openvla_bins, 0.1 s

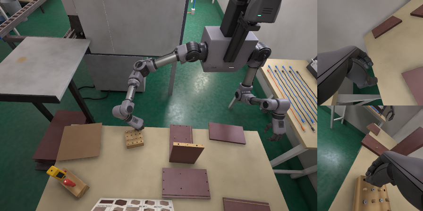R -143 158 1149, -3 61 80, 99 15 -7, 0, tips 15 40 124, 21 55 125, 5 54 125, -12 42 58, -27 39 53. L 720 196 1055, -4 61 80, -5 -80 60, 36, tips 15 -21 125, 23 -72 125, 5 -72 125, -13 -73 121, -34 -73 109. Base. Camera 1855, 3 -61 -79

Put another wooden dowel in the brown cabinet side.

141 128 125 128 129 130 0 128 128 128 128 128 128 128 128 128 128 128 128 128 128 128 128 128 128 128 128 128 96 128 128 128 128 128 128 128 128 128 128 128 128 128 128 128 128 128 128
